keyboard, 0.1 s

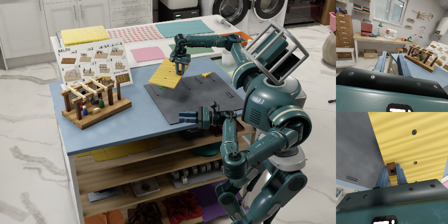R 73 1058 2019, 1 99 13, -93 -4 37, 22. L 63 961 1414, -100 0 6, 6 1 100, 30. Base. Camera 1225, 0 55 83, 100 0 0

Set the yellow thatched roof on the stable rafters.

R> a7 r3 s2 k1 e1 x21
